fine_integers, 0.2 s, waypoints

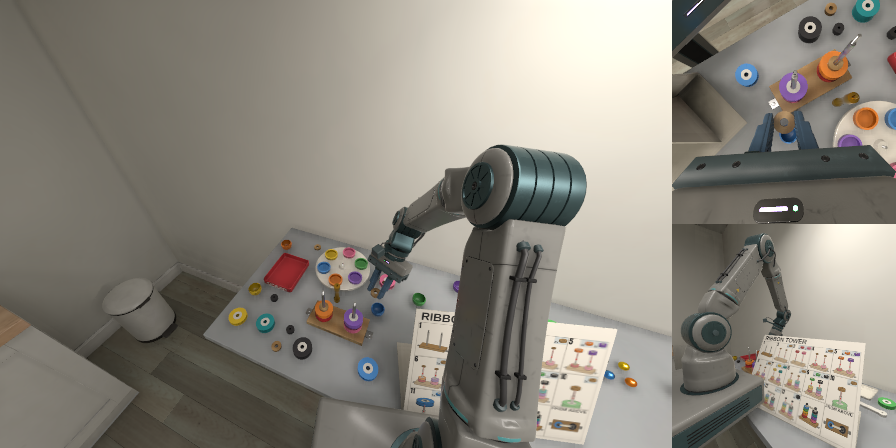R 444 103 165, -36 29 -89, 63 77 0, 27. Base. Camera 8 162 781, 75 10 -65, 13 -99 0
44350,10269,16486,-9057,-25275,-2141,2678,0,0,0

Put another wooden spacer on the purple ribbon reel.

41742,14035,17767,-6987,-25836,-1623,45,1,1,-5
